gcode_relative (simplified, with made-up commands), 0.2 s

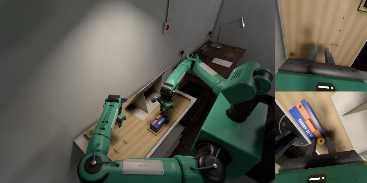R 417 -73 107, 0 1 -100, 92 -40 0, 34. L 587 210 125, 1 0 -100, -100 5 -1, 25. Camera 137 567 882, 47 -59 -65, -79 -62 -1

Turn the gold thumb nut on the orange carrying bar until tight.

T1 G91 G1 X-0.1 Y-0.6 Z0.3 A0.0 B0.1 C-13.5 S18.2
